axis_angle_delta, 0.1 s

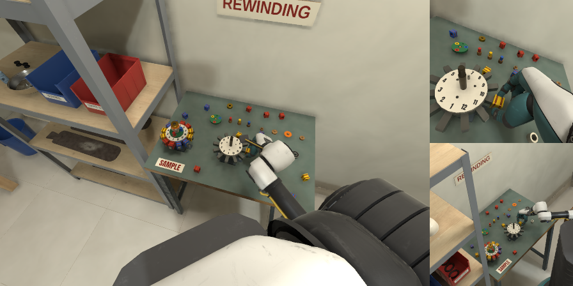R 369 -326 882, 25 24 -94, 71 -70 1, 12, tips 15 28 124, 16 65 125, 6 45 63, -10 43 56, -22 42 51. Base. Head -25 55. Camera 55 -34 1529, 52 -24 -82, -42 -91 0

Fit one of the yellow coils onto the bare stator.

position: -0.1 -0.2 0.0; gripper: 1.7; thumb: 0.0 -0.5 0.0; index: 0.0 0.5 0.0; middle: 0.0 -0.1 0.6; ring: 0.0 -0.1 0.4; little: 0.0 -0.1 0.3
base: 0.0 0.0 0.0
head: 0.1 0.0
